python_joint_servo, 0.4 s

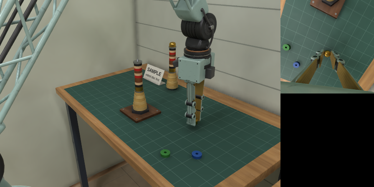R joints 85 35 111 0 35 -103, 90 -708 845, 0 0 -100, 30 -95 0, 30. Torso joints 8. Camera -501 -74 1343, 75 -50 -42, -57 -82 -4
arm.servo_j([1.486, 0.604, 1.933, 0.001, 0.606, -1.790])
arm.gripper.move(0.030)
torso.move(0.008)

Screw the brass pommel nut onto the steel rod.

arm.servo_j([1.442, 0.523, 1.912, -0.003, 0.711, -2.013])
arm.gripper.move(0.018)
